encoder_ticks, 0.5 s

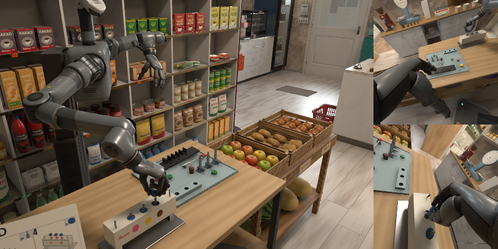R joints -50 62 43 96 95 -54 -32, 292 -683 1021, 0 1 -100, 100 -2 0, 16, tips 17 31 123, 25 64 125, 6 63 125, -13 42 57. L joints 78 64 -58 127 -82 65 -136, 320 -35 1220, -36 -12 -92, -69 69 19, 96, tips 17 13 122, 29 -106 123, 6 -107 125, -18 -107 121. Torso joints 783. Base. Camera 259 -1512 1616, 16 90 -40, 99 -17 0
1484,2753,2538,3145,3129,1438,1683,16,17,31,123,25,64,125,6,63,125,-13,42,57,2939,2774,1389,3495,1119,2787,506,96,17,13,122,29,-106,123,6,-107,125,-18,-107,121,783,0,0,2048

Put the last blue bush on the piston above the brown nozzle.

1492,2751,2526,3139,3126,1444,1676,1,18,44,120,25,59,123,6,55,122,-13,41,58,2939,2774,1389,3494,1118,2787,506,96,17,13,122,29,-106,123,6,-107,125,-18,-107,121,783,0,0,2048
